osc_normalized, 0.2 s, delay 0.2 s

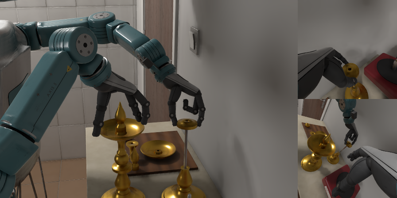R 421 -262 313, 0 0 -100, 82 57 0, 96, tips 15 -12 123, 21 106 124, 4 106 125. L 596 -110 248, -5 -50 -87, -99 12 -1, 31, tips 15 -17 124, 15 -79 125, 6 -45 62. Base. Camera 453 -990 648, 4 93 -35, 100 -5 0

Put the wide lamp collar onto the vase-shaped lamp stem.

[0.000, 0.000, 0.000, 0.000, 0.000, 0.000, -1.00, 0.000, 0.000, 0.000, 0.000, 0.000, 0.000, 0.000, 0.000, 0.000, 0.001, 0.002, -0.008, 0.000, 0.000, 0.000, 0.68, 0.000, 0.000, 0.000, 0.000, 0.000, 0.000, 0.000, 0.000, 0.000, 0.000, 0.000, 0.000]
